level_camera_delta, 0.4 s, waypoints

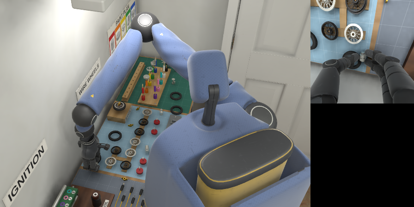R -260 1232 994, 4 99 15, -20 16 -97, 14, tips 0 -20 177, 15 16 179, -15 17 179. Base. Camera 1249, 1 66 75, 100 -1 0

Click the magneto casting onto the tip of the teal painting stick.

R500501500500500500486t500516493i500487495m500486495 B500500500
